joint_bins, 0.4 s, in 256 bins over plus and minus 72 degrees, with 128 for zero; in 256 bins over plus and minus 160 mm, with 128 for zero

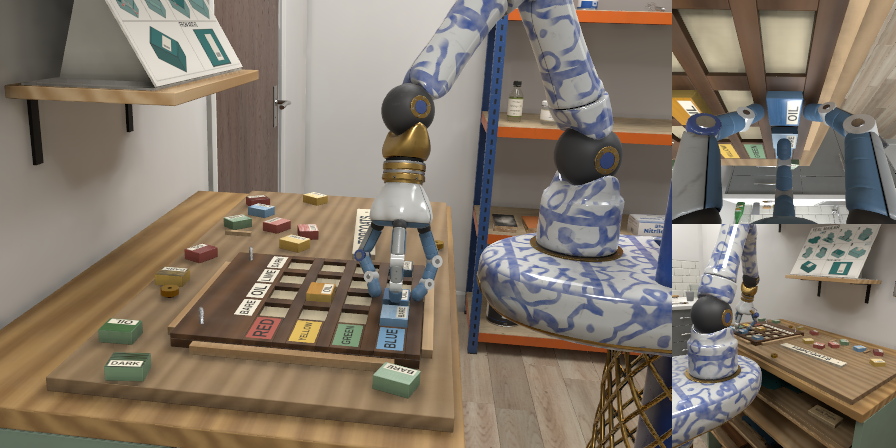R joints -25 21 18 116 13 33 -120, 366 334 58, 0 30 -95, -87 47 15, 48, tips 0 -33 146, 28 16 146, -26 15 146. Torso joints 544. Base. Camera 334 1241 418, 12 -95 -28, -99 -14 3

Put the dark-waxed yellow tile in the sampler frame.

127 125 127 125 127 133 132 91 128 127 129 130 129 129 124 130 129 128 128 128 128
